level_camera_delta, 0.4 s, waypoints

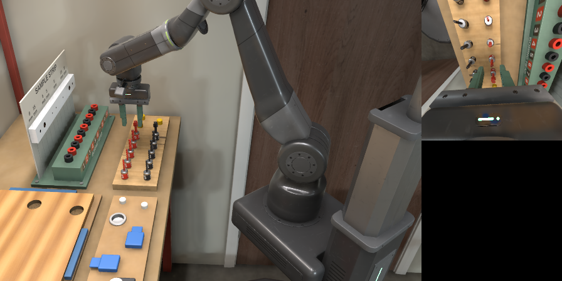R -209 647 1032, 0 100 0, -100 0 1, 36. Camera 1615, 3 56 83, 100 -5 0

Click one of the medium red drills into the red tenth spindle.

R500576501500500500500
